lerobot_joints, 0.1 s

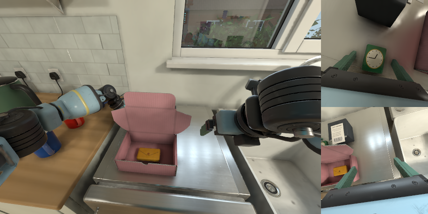R joints 125 42 -75 130 -106 100 84, 468 -155 190, 52 1 -85, 1 -100 0, 107. L joints 114 29 -94 49 -59 69 -70, 686 205 16, 7 -52 -85, -99 -14 0, 101. Torso joints 379. Base. Camera 212 8 449, 82 8 -57, 10 -100 0
{"right_j1.pos": 125.3, "right_j2.pos": 42.5, "right_j3.pos": -74.5, "right_j4.pos": 130.4, "right_j5.pos": -105.5, "right_j6.pos": 99.7, "right_j7.pos": 83.6, "right_grip.pos": 98, "left_j1.pos": 114.3, "left_j2.pos": 29.0, "left_j3.pos": -94.0, "left_j4.pos": 48.5, "left_j5.pos": -59.2, "left_j6.pos": 69.4, "left_j7.pos": -70.0, "left_grip.pos": 92, "t1.pos": 379.1, "forward.pos": 0.0, "left.pos": 0.0, "turn_left.pos": 0.0}

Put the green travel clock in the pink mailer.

{"right_j1.pos": 125.3, "right_j2.pos": 42.5, "right_j3.pos": -74.5, "right_j4.pos": 130.4, "right_j5.pos": -105.5, "right_j6.pos": 99.7, "right_j7.pos": 83.6, "right_grip.pos": 98, "left_j1.pos": 114.2, "left_j2.pos": 28.7, "left_j3.pos": -94.0, "left_j4.pos": 47.9, "left_j5.pos": -59.0, "left_j6.pos": 69.7, "left_j7.pos": -70.2, "left_grip.pos": 92, "t1.pos": 379.0, "forward.pos": 0.0, "left.pos": 0.0, "turn_left.pos": 0.0}
